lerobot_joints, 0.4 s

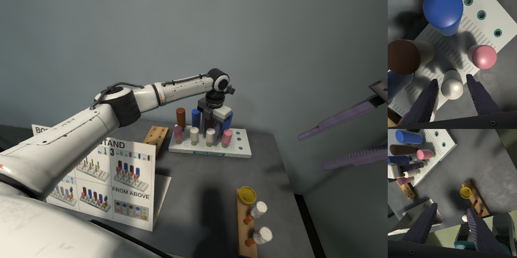R joints 82 55 -54 109 -67 95 -90, 409 -158 322, 0 49 -87, -51 -75 -42, 62. L joints 80 14 -80 59 78 -91 20, 582 106 102, 0 0 -100, -40 -92 0, 58. Torso joints 387. Base. Head 20 44. Camera 147 28 559, 67 25 -70, 34 -94 0
{"right_j1.pos": 82.3, "right_j2.pos": 54.8, "right_j3.pos": -53.9, "right_j4.pos": 109.1, "right_j5.pos": -67.4, "right_j6.pos": 94.6, "right_j7.pos": -89.9, "right_grip.pos": 48, "left_j1.pos": 79.7, "left_j2.pos": 14.4, "left_j3.pos": -80.2, "left_j4.pos": 59.1, "left_j5.pos": 77.6, "left_j6.pos": -90.8, "left_j7.pos": 20.3, "left_grip.pos": 45, "t1.pos": 386.6, "forward.pos": 0.0, "left.pos": 0.0, "turn_left.pos": 0.0, "pan.pos": 20.1, "tilt.pos": 44.1}

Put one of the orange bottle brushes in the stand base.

{"right_j1.pos": 88.6, "right_j2.pos": 48.1, "right_j3.pos": -61.4, "right_j4.pos": 115.2, "right_j5.pos": -73.6, "right_j6.pos": 97.8, "right_j7.pos": -73.8, "right_grip.pos": 48, "left_j1.pos": 82.4, "left_j2.pos": 14.8, "left_j3.pos": -78.8, "left_j4.pos": 60.1, "left_j5.pos": 78.8, "left_j6.pos": -94.2, "left_j7.pos": 21.2, "left_grip.pos": 45, "t1.pos": 385.7, "forward.pos": 0.2, "left.pos": 0.1, "turn_left.pos": 0.0, "pan.pos": 20.0, "tilt.pos": 44.1}
